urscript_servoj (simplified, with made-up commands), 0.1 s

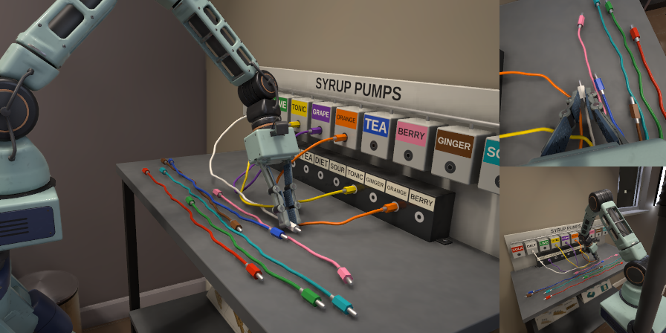R joints -7 37 -16 104 -31 40 104, 519 -189 887, 0 -49 -87, -100 -5 2, 13. Torso joints 335. Base. Camera 47 -869 1221, 47 84 -27, 88 -48 2
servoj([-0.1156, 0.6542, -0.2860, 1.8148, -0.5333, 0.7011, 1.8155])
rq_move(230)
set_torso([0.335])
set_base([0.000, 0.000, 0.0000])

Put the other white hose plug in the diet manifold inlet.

servoj([-0.1047, 0.5980, -0.2704, 1.8208, -0.5427, 0.7337, 1.7765])
rq_move(255)
